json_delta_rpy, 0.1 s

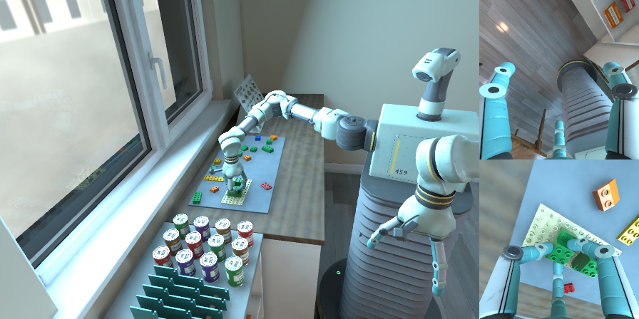R 131 -667 52, -2 -1 -100, -98 -19 2, 29, tips 0 -19 144, 22 10 145, -22 10 145. L 511 -15 319, 0 0 -100, 0 -100 0, 142, tips 0 82 147, 71 -41 147, -71 -41 147. Base. Camera 1050 -120 841, -75 -42 -51, -45 89 -7

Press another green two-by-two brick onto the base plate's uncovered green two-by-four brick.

{"right": {"position": {"x": -0.1, "y": -0.2, "z": 0.9}, "thumb": {"thumb_x": 0.0, "thumb_y": -1.0, "thumb_z": 0.3}, "index": {"index_x": 1.1, "index_y": 0.5, "index_z": 0.2}, "middle": {"middle_x": -1.0, "middle_y": 0.1, "middle_z": 0.2}}}
